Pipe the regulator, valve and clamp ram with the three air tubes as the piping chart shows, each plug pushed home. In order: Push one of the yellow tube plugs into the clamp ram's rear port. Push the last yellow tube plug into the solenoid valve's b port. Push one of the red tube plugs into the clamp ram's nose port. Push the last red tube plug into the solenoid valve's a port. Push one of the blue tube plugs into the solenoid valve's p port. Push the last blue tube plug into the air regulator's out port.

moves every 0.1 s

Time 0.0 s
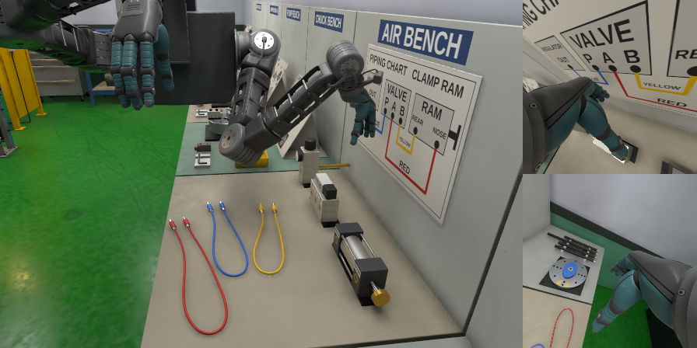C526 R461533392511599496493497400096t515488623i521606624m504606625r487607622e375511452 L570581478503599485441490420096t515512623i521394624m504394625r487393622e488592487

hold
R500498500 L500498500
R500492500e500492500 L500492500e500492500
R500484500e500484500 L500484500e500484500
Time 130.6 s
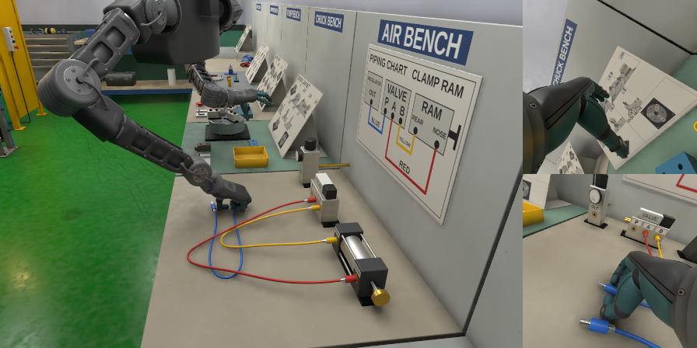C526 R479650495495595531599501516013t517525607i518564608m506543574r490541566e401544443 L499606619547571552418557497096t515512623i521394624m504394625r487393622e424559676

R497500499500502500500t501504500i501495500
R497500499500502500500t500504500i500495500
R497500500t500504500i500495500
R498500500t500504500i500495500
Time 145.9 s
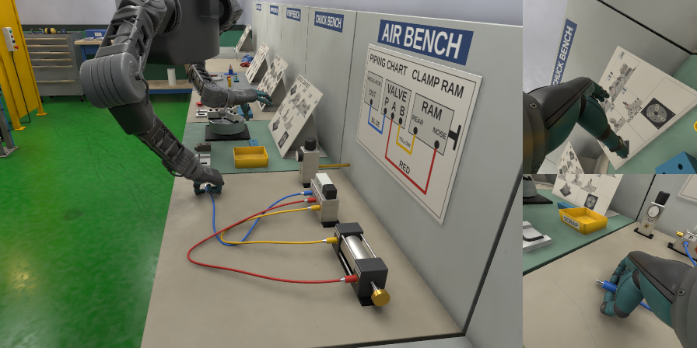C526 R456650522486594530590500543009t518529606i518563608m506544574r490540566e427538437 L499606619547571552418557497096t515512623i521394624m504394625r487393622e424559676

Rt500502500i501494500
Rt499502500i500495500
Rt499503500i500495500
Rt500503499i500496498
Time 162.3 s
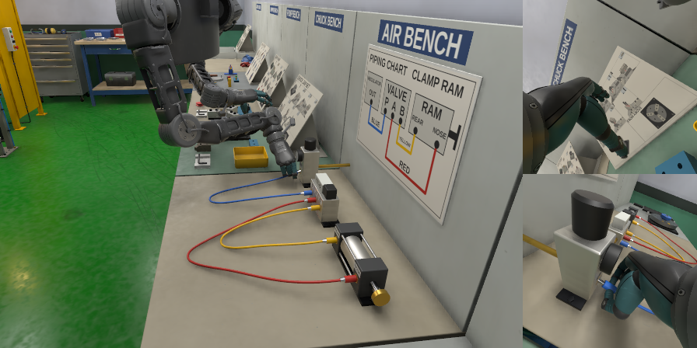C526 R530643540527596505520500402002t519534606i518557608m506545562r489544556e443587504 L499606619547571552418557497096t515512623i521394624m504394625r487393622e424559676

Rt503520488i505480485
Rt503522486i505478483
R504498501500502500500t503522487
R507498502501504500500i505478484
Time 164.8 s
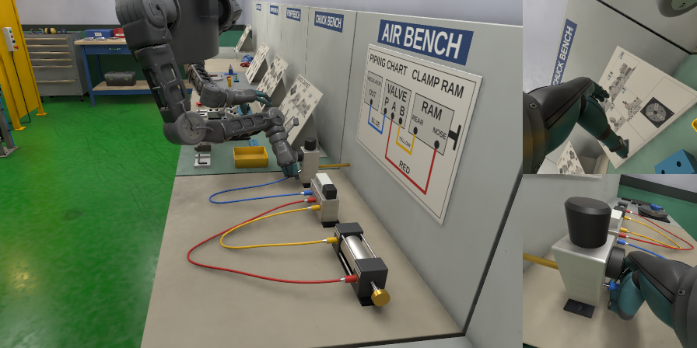C526 R533643540536593504506502400000t510538603i519557608m506545562r489544556e446587506 L498606619547571552418557497096t515512623i521394624m504394625r487393622e424559676

R514496503500502499500
R515497503500502499500
R514496502500502499500t510519490i505477483
R513494502
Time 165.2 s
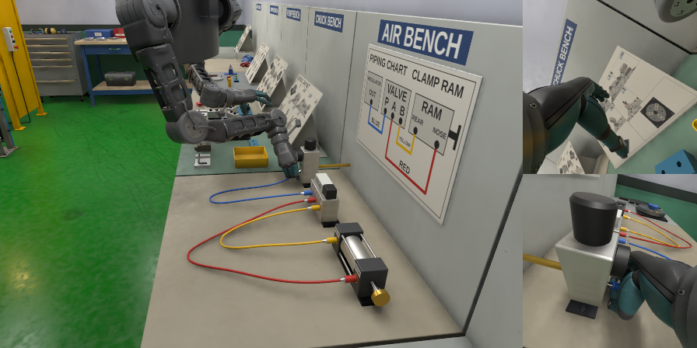C526 R535645540536593502502501400000t511538603i519552608m506545561r489544556e448586508 L498606619547571552418557497096t515512623i521394624m504394625r487393622e424559676

hold
Rt509523486i505480482
hold
Rt508524485i505480482
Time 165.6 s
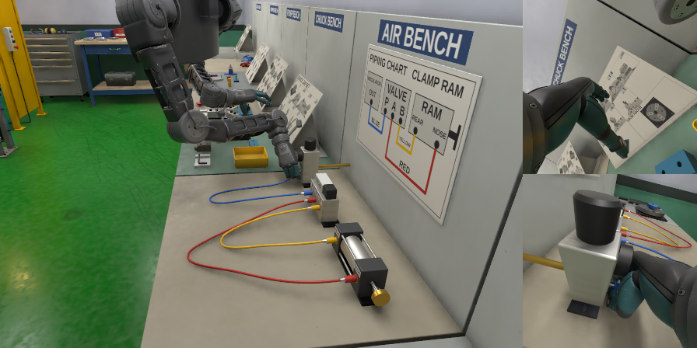C526 R535645540536593502502501400000t513540605i520548608m506546561r489544556e448586509 L498606619547571552418557497096t515512623i521394624m504394625r487393622e424559676

R510491501
R511490501
R511491501t509524483i506480480
R511493501
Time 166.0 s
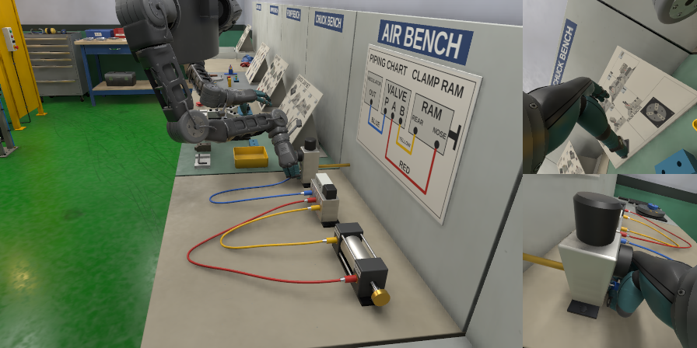C526 R535645540536593502502501400000t513540606i520548609m506546562r489544556e448586509 L498606619547571552418557497096t515512623i521394624m504394625r487393622e424559676

R511494501
R511495501
R511494503501502499500
R510493503501503499500
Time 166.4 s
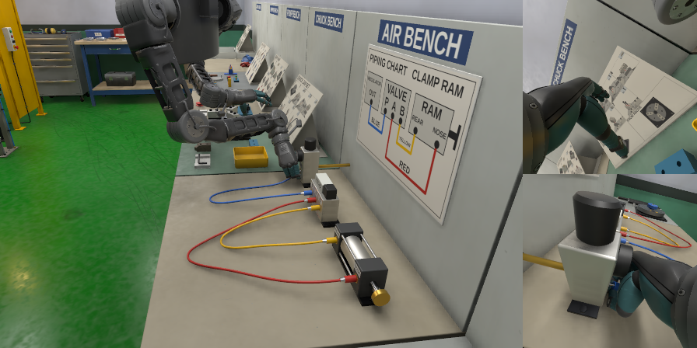C526 R535645540536593501501501400000t513540606i520548608m506546561r489544556e448586509 L498606619547571552418557497096t515512623i521394624m504394625r487393622e424559676

R511492502501501498500
R511493501500498498500
R511493499500496499500
R511492499500495499500
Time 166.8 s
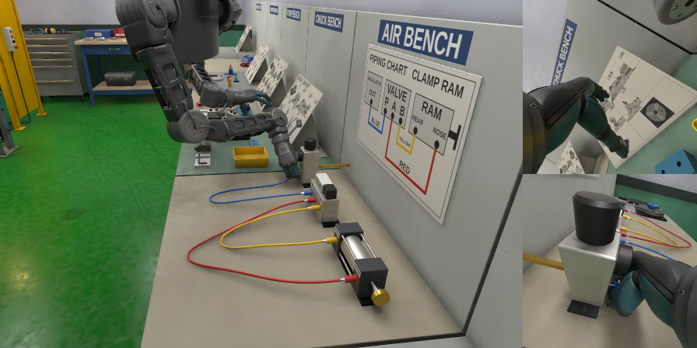C526 R535645540536593502503501400000t513541606i520548608m506546561r489544556e448586509 L498606619547571552418557497096t515512623i521394624m504394625r487393622e424559676

R511493500500499498500e505498496
R511493501501502498500
R511493502501502499500
hold
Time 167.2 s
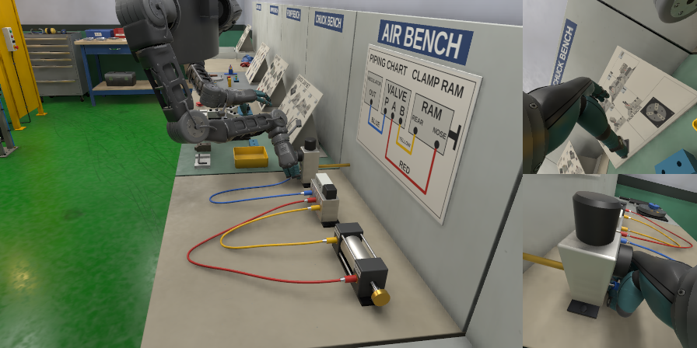C526 R535645540536593502503501400000t513541606i520548608m506546561r489544556e449586508 L498606619547571552418557497096t515512623i521394624m504394625r487393622e424559676

hold
R509493501500499498500
R506493500500498498500
R501494500500496499500
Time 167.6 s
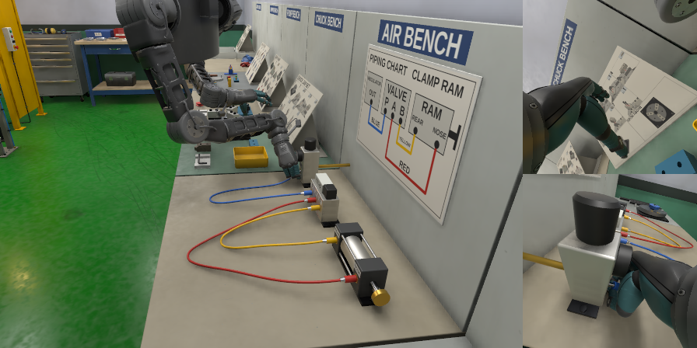C526 R535645540536593502504501400000t513541606i519548609m506546561r489544556e448586507 L499606619547571552418557497096t515512623i521394624m504394625r487393622e424559676

R494494499500494500500
R485494497500494500500
R477499496500496501500t509522484i505483482
R474501496500497501500t508518489i504487487
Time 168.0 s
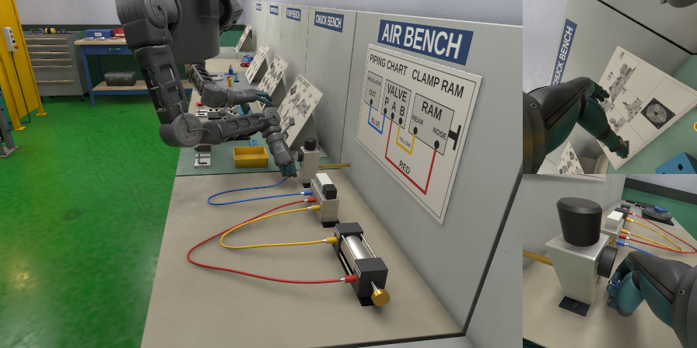C526 R530643539536593505511501401000t512541606i520545607m506546561r489544556e442587502 L499606619547571552418557497096t515512623i521394624m504394625r487393622e424559676

R476500496499497501500t508517489
R478504496499497501500
R480509497499498501500e488500490
R485511498
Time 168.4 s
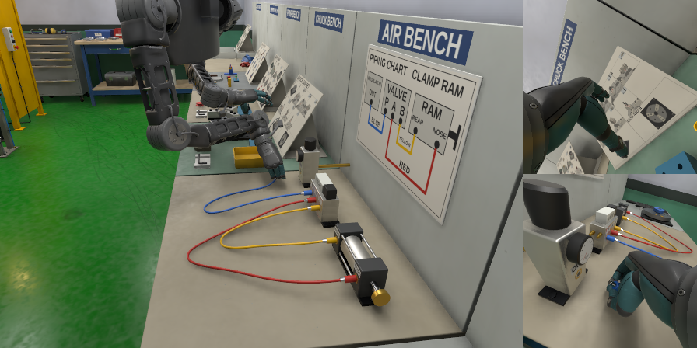C526 R520645538534594506516500401000t512541606i520545607m506546561r489544556e436588497 L499606619547571552418557497096t515512623i521394624m504394625r487393622e424559676

R490511498
R494508499
R496505500t508519487i504486485
R498503500i504486486
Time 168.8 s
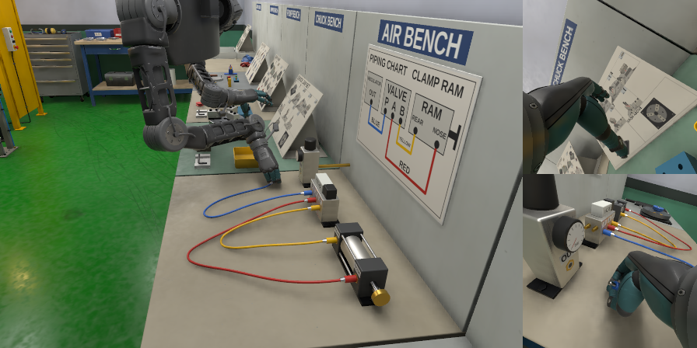C526 R517648537534594505516500401000t512541606i520545607m506546561r489544556e434588496 L499606619547571552418557497096t515512623i521394624m504394625r487393622e424559676

Ri504486485
Rt509521485i505484483
Rt509523483i505482481
Ri505482482
Rt509519486i504486486m500500502r501499501
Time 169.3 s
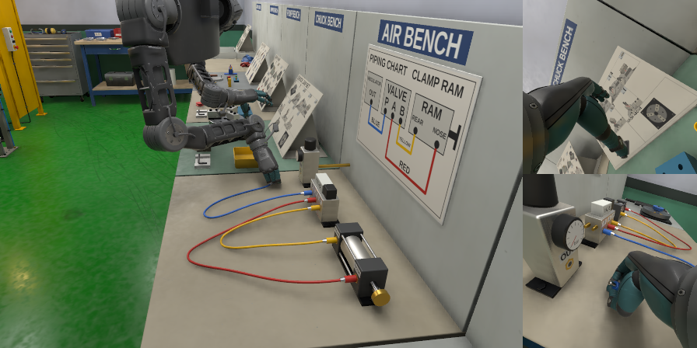C526 R517648537534594505516500401000t512542606i520545607m506546561r489544556e434588497 L499606619547571552418557497096t515512623i521394624m504394625r487393622e424559676

Rt507506495i501502495m500497505r501498504
Rt504489500i498518500m500498511r501497508
Rt504485501i498523501m500498509r500499507
R500501500t503483502i497520500m500499508r500499506
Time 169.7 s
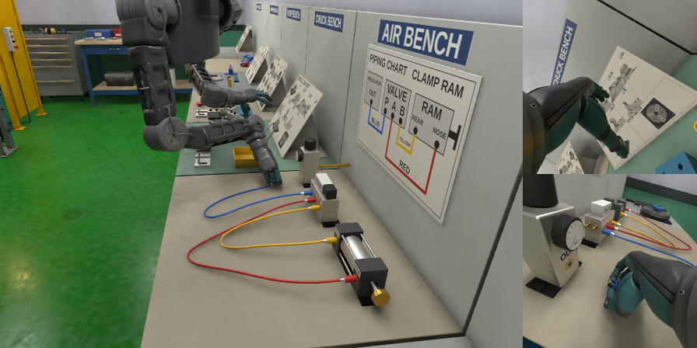C526 R517648537534594505516500401004t516533606i519561608m506544568r490541563e434588497 L499606619547571552418557497096t515512623i521394624m504394625r487393622e424559676

Rt502489502i497512499m500500505
Rt501496500i498503500m500500505r500499502
Rt500501499i499499500m500500503
hold
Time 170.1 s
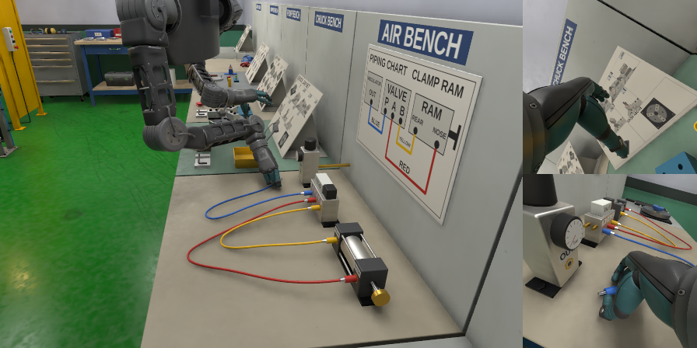C526 R517648537534594505516500401019t517524607i517571608m506544574r490540566e434588497 L499606619547571552418557497096t515512623i521394624m504394625r487393622e424559676

hold
Ri500499500
hold
R500501500
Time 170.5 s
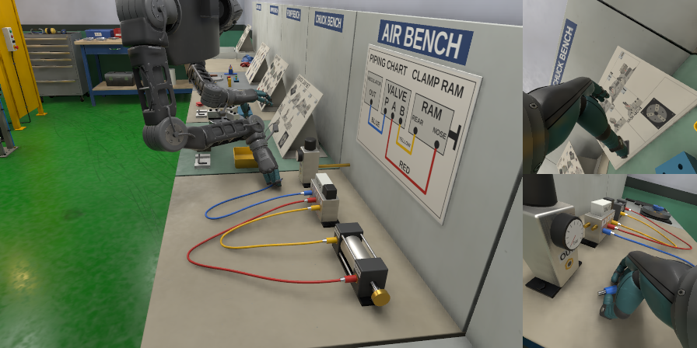C526 R517648537534594505515500401016t517525606i517569607m506543574r490540566e434588497 L499606619547571552418557497096t515512623i521394624m504394625r487393622e424559676

hold
hold
hold
hold
R500500500500497500500
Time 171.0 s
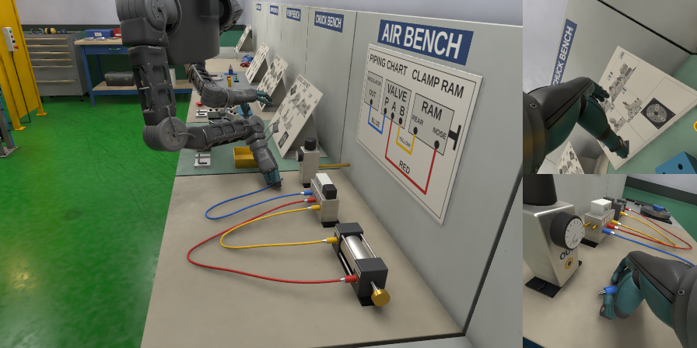C526 R517649537534594505516500401016t517525606i517569607m506543574r490540566e434588497 L499606619547571552418557497096t515512623i521394624m504394625r487393622e424559676

R500500500500494500500
R500500499500490500500
R500500499500487500500
R499500499500485500500
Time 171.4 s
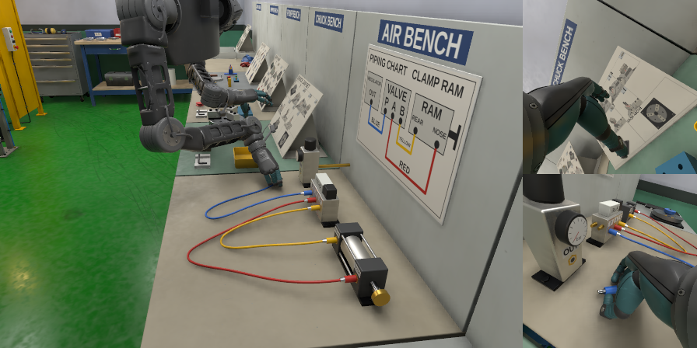C526 R517649537533594510529500404016t517526606i517569607m506543574r490540566e432587492 L499606619547571552418557497096t515512623i521394624m504394625r487393622e424559676

R499500499500484500500e499493477
R500500499500483500500
R500500499500483500500
R499500500500483500500
